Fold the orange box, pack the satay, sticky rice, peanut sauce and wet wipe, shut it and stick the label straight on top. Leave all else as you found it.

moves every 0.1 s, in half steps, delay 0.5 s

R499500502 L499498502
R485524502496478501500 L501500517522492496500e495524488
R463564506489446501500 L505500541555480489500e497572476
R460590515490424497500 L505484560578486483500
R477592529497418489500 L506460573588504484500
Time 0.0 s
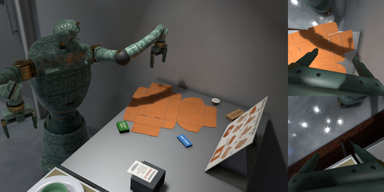C532 R373707488500600501579499561110e314678521 L534691647499600499567501575110e478664610

R503580547502420480500 L507436575590518491500
R525568562505424468500 L507414567589526495500
R545554574508428459500 L507394552590528498500
R563536583511434449500 L508378538590528500500
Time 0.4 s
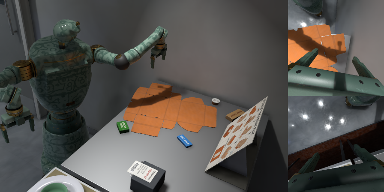C532 R367721490503600496548502588110e305684524 L535689656507591541559463572110e478677607

R553516566511456457500 L506404521569522500500
R526504531506482479500 L503454509534510500500
R507498506502496494500
R500498500501500498500
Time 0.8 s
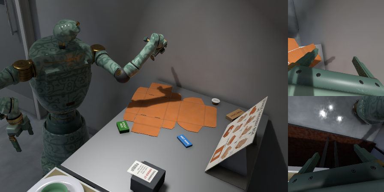C532 R372734501524597505500495600110e295691530 L536673668520554582565431531110e480697608

hold
hold
hold
hold
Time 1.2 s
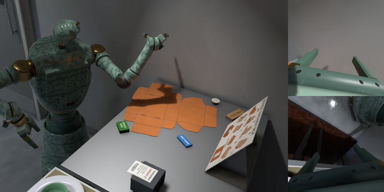C532 R379736510540590516478493597110e292693532 L537660671528527592567425501110e481704611

L499498504
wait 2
R507498506501498496500 L498488499506502500500
R535490531505486476500 L499434489540512499500e498524508
R564478559508474452500 L500378473577522500500e502546521
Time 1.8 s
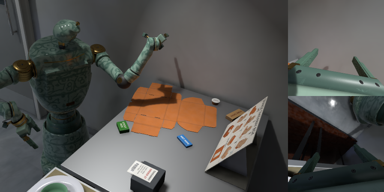C532 R379736510540590516479492597110e292693532 L537660671528527592567425502110e481704611

R580460568510474438500 L491350447596522499500
R586442563514480433500 L479346423603518497500
R587424553514490431500 L464356397604512493500
R584412540514500431500 L451370377602506486500
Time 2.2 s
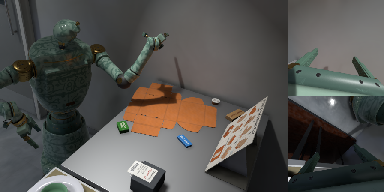C532 R382736512545587519474493596110e292694532 L537654671532516593566426490110e481706612

R577398523516510432500 L437390362597502481500
R572392505519518435500e511526497 L427412353592500477500
R564390481524528440500 L416436346588498472500
R555390462527536445500 L409456344583496466500
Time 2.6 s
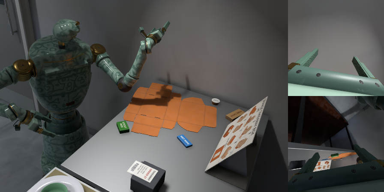C532 R402722526579551534459502591110e291697533 L532620652543445571560458432110e483717619

R544398444531542453500 L402480346578496461500
R535406431536544456500 L395502348578496456500
R526422418540548464500 L389526352573498451500
R520440412541550473500 L389544361569500450500
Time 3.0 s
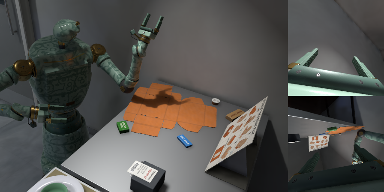C532 R415702526596512527473504596110e294702532 L518603625532409528557495418110e487722627

R513466422534546483500 L408556387559502455500e519492527
R506492431529540494500 L422560412549504460500e512494516
R500506435529536500500 L426564426545506461500e520484525
R502526436531540514500 L423586423551508455500e528474533
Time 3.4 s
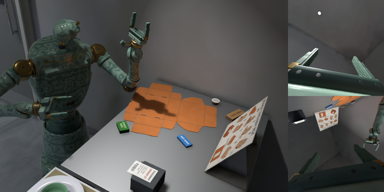C532 R424682509597478489507480598110e300709530 L493604588498405470563522425110e493722635

R502554436533544529500 L415616421560510447500e531466536
R499580448533538543500 L417644427566514440500
R495594469532530553500 L427660445569516437500
R491596495527518562500 L441674472570520433500
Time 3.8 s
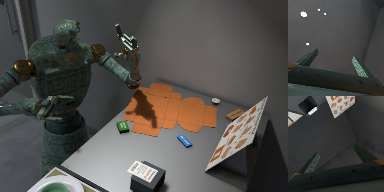C532 R425681494588481457532458585110e305704527 L477618569471426439569529433110e496720640

R489594516526506566500e531460486 L457684496569524431500
R484588533526494566500 L487684517564524425500
R480580546524484566500 L518678530559522420500
R477570558523476563500 L555664539553522412500
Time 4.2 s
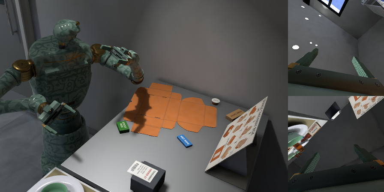C532 R425698485574521436566458562110e312698523 L460649555443480421575527439110e502713647

R474558565524470559500 L589644545546524407500
R473546571526464554500 L619618550542526406500
R472538575525460549500 L641596552540526408500
R469528576526456547500 L658568557542526406500
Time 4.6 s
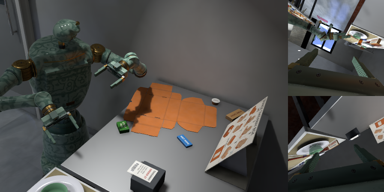C532 R422715491559559445576480561110e317690520 L458683557437540434576515437110e507702652

R469522576527452543500 L666542560543524411500
R478510554519466528500 L617516541531516438500
L547502516512506472500
R498500506503498503500
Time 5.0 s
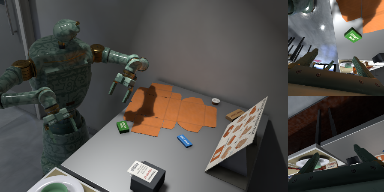C532 R416727508538589474559498580110e322686519 L486712569479592467561485422110e508692652

hold
hold
hold
hold
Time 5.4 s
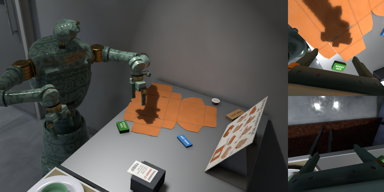C532 R412728516526596489543499590110e325683519 L506716575511598484546480414110e508686652

hold
L498498499
hold
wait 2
B501499502
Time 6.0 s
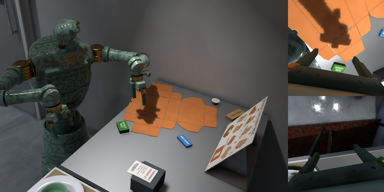C532 R412729516525596490543498590110e326683519 L505715575512598484546480414110e508686652

B502498506
B504495511
L500500500 B507493515
B509491520
B511490525
B513488529
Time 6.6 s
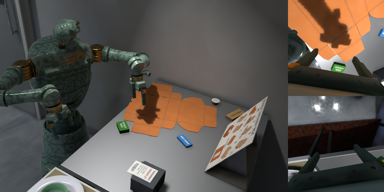C532 R414729516525596491541498591110e327683518 L506715576512598484548480414110e508686652

B514486533
B516484537
B518482541
B519481544
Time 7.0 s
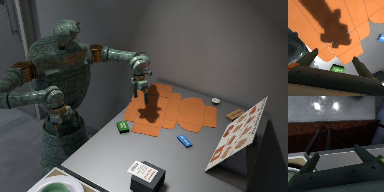C532 R422729514526596492535498593110e334683510 L510715579513598485553480418110e508686655

B520480547
B521480549
B523479551
B524478552
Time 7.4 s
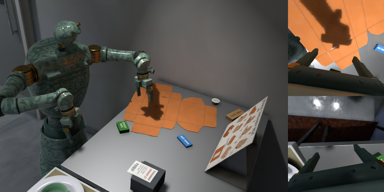C532 R436729511527596495525498597110e349683498 L517715586515598486562480424110e506686661

B524477553
B523477554
B524478555
B524478555
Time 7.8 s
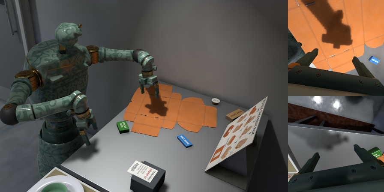C532 R453728510527596499512498599110e371683484 L523715595517598488571480433110e502686668

B524477554
B523478552
B523479551
B522479549
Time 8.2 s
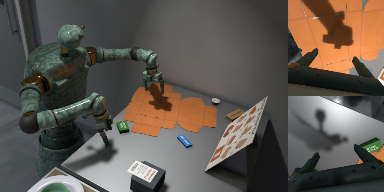C532 R475728511527596503496498600110e397683473 L530715606519598491581480445110e497686675

B520480547
B519481544
B518483541
B517484538
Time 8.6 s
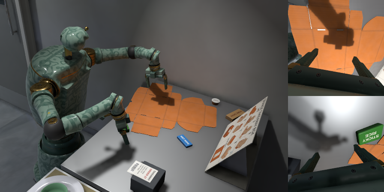C532 R497729517526596508478498598110e425683466 L535715620520598495590480461110e491686682

B515486534
B513487529
B511489525
B509491521
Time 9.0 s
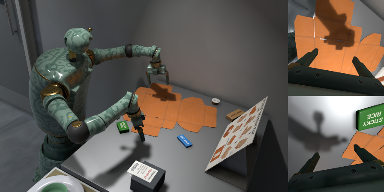C532 R511729522525596511467498594110e448683464 L537715630520598497594480471110e486686686

B506493516
B504495512
B503497507
hold
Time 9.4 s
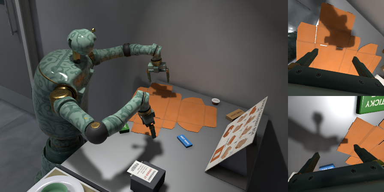C532 R523729529524596513458498591110e465683464 L538715638520598499596480481110e481686689

hold
hold
R545498516499528498460 L490528462500502508490
R591500531499556496460 L483558422501506517500
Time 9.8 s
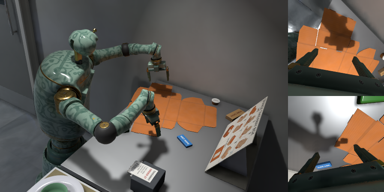C532 R526729531523596514455498589110e471683464 L538715641520598500597480483110e479686690

R597504545499570496460 L483568401502506521500
R574506553500574494460 L480558400500506521500
R538514555498564493460 L474544411501504517500
R511522549500548494460 L479536431500504513500
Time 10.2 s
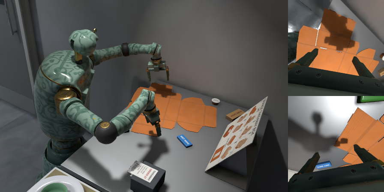C532 R532728533526596510468499595093e474682467 L536719635516599499597484482100e481686688

R500516529499526496500 L489520461
L496508486
R498498501
L498498499
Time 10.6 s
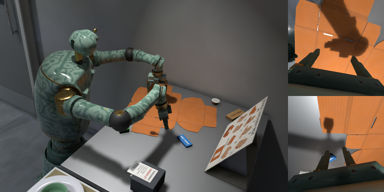C532 R545731542529596497511500599029e486679485 L533730617503600500598497479100e489689674

hold
hold
L499498502
hold
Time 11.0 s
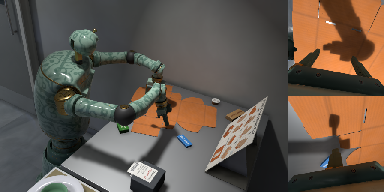C532 R545733546530595493522500597000e488678490 L531733612500600500597500478100e491691670

hold
hold
R499530502 L500528500
R499558502500502500500 L502554499500502500500
R499558502 L502552499
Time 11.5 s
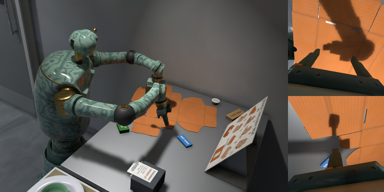C532 R545733546530595493522500597000e488678490 L532733612501600500597499477100e491691671

R500534500 L501530498
R498514501 L498512499500500500500
hold
hold
R499506510 L500514500
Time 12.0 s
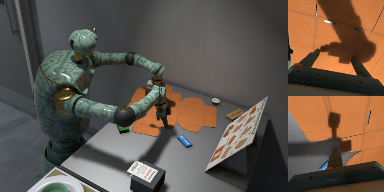C532 R546742546530595492523501597000e489683490 L532742612500600500597500477100e490696670

R501498519 L500518500
R501498519 L500520500
R502496507 L500522500
R502488507
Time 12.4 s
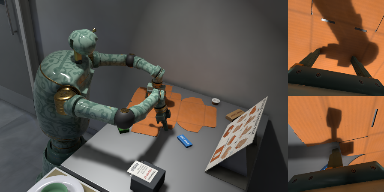C532 R546742546531595492523500597000e489684490 L532742612500600500597500477099e490697670

R502478509
R503470511
R504466516
R506464521
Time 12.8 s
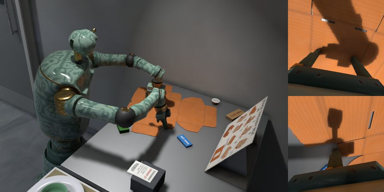C532 R546742548530595492523501597000e490683492 L532742612500600500597500477099e490697670

R507460527
R508460536
R510462543
R513468554
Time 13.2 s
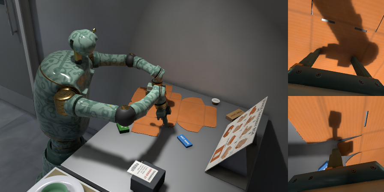C532 R546736549530595492523501597000e490680493 L532742612500600500597500477099e490697670

R516474565504500499500
R519490577513496498500
R522502582520492496500
R521526577525490493500
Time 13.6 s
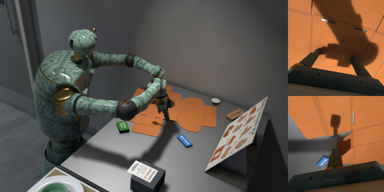C532 R547727556530595492523501597000e491675498 L532742612500600500597500477099e490697670

R520544573527490493500
R517556555525492495500
R512558537520494496500
R506546521512496495500
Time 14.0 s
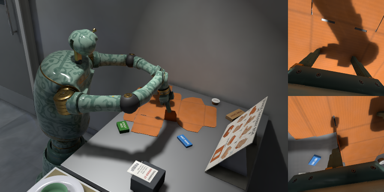C532 R551726572532595502520491598000e494676509 L532742612500600500597500477099e490697670

R503534509
hold
R502508501
R502504501
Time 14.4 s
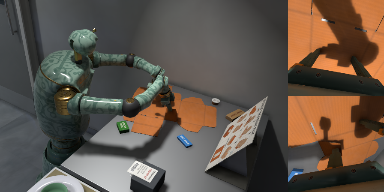C532 R554735582535592518515476596000e495686512 L532742612500600500597500477099e490697670

hold
R501498496499500502500
R497464480491504503500
R490432457482506505500
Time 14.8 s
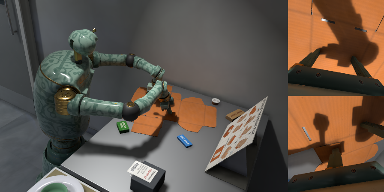C532 R554739583536591520514474595000e494689512 L532742612500600500597500477099e490697670

R475428438477508506500
R458448425475510507500
R433470424477508506500
R414486433482506505500
R401504448488504505500
R395520467493502504500
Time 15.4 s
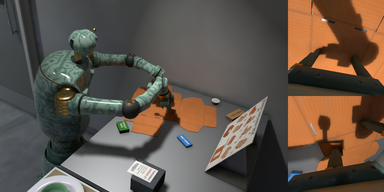C532 R551729575534594509518484597000e494680509 L532742612500600500597500477099e490697670

R392532483495502503500
R393538493
R392542499
R394542500
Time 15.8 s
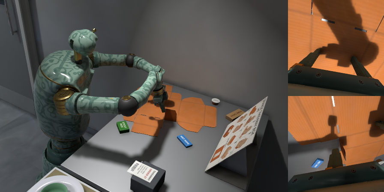C532 R536724562532595496522497597000e490672496 L532742612500600500597500477099e490697670

R402540500
R415540500
R448538499501500502500
R482532499
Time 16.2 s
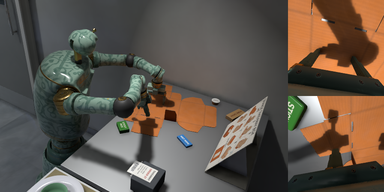C532 R513731559532595493523500597000e487669492 L532742612500600500597500477099e490697670

R498520499
hold
hold
R506500508499498502500
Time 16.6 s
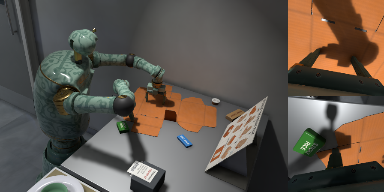C532 R493740559531595493523500597000e488669494 L532742612500600500597500477099e490697670

R511498514 L500524500
R509498511
R507498506
R507490506
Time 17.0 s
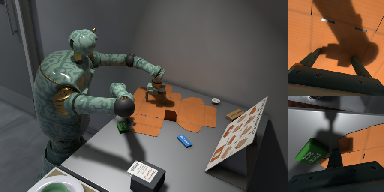C532 R493742559531595493523500597000e489670494 L532742612500600500597500477099e490697670

R508480509
R507472511
R508466515
R511464520
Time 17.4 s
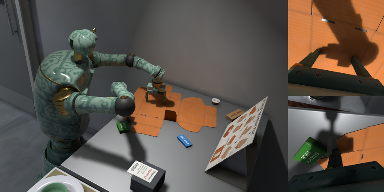C532 R493742560530595493523501597000e489670495 L532742612500600500597500477099e490697670

R511462526
R513462533
R515464542e504484530
R518468553
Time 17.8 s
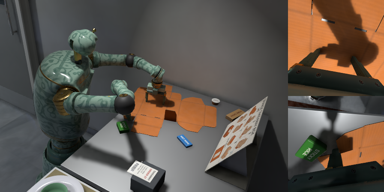C532 R493737561530595492523501597000e488666496 L532742612500600500597500477099e490697670

R521476563502498499500
R523490576512496495500
R524510580521494494500
R525534578526492495500
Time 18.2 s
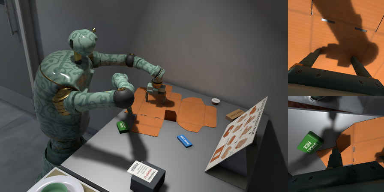C532 R495728567530595492523501597000e488660501 L532742612500600500597500477099e490697670

R523556571526490495500
R518570553523490494500e522588504
R512572531518492497500e515586498
R506550521511496497500
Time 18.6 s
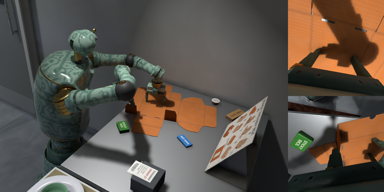C532 R498724580532595498521495598000e490660510 L532742612500600500597500477099e490697670

R505534512
R503518505
hold
hold
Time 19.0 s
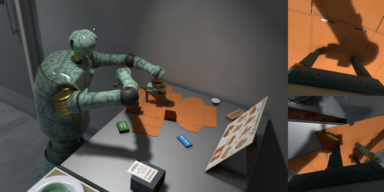C532 R502736594535592519514475596000e494676512 L532742612500600500597500477099e490697670

R497468482491502503500
R494432463482504505500
R497428455475498507500
R501448461472484509500 L500520500
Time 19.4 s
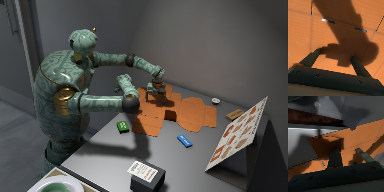C532 R502740595536591520513474596000e494680513 L532742612500600500597500477099e490697670

R519468493472454510500 L502500507
R536482527473428513500e510530530 L505474518500498500500
R544490542477418514500e513548539 L513448541497482497500
R543496538479416515500e510548543 L519436562493464496460
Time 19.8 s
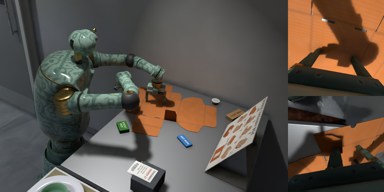C532 R501731590534593512515482597000e492668512 L532742612500600500597500477099e490697670

R548502527481416513500e508548542 L529454579490442493460e473482555
R556510521485418514540e506550543 L540476591486426492460
R559516513488424513540e503548540 L544486599484420491460
R557520506490428512540 L546484597484420489460
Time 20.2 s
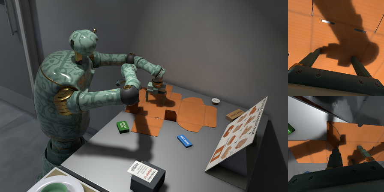C532 R506725591523597505477501597000e494671517 L533738615500600500598500479100e489693673

R553538503493432510540 L555488583486418490460
R549560502493440510540 L571494565484416489500
R531566501494464505523 L587502543484418489460
R511558499498486499500 L597510525486420490480
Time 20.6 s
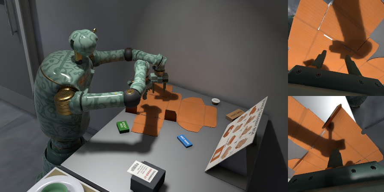C532 R517725597509600503425505566024e495681526 L540730632507599492597495525060e483690685

R501540498 L585528509488432490500
R499526498 L563548500492450491500
R498514501 L534554498498472493500
L512546495
